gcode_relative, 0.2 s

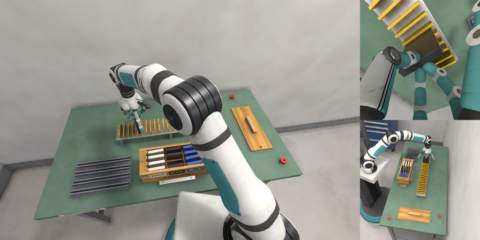R 509 482 194, 0 0 -100, -27 96 0, 11, tips 0 -14 146, 101 -33 139, 7 11 146, -7 11 146, -101 -33 139. Base. Camera 17 199 826, 61 7 -79, 12 -99 0

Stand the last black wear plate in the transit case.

G91 G1 X-18.6 Y-5.2 Z23.2 A0.0 B0.1 C-4.4 S0.0
M100 (middle) 1.3 -0.5 0.5
